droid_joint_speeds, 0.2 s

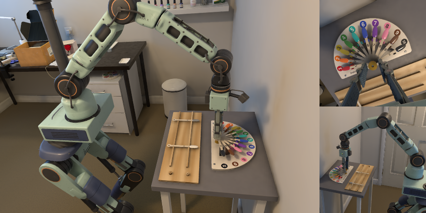R joints -6 41 -13 85 10 55 -1, 593 -22 66, 0 0 -100, -14 -99 0, 35. Torso joints 294. Base. Camera 549 -745 648, -20 82 -54, 98 17 -10

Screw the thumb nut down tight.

[0.21, -0.03, 0.34, 0.01, -0.29, -0.03, -1.86, 0.75, -0.001, 0.000, 0.000, 0.00]
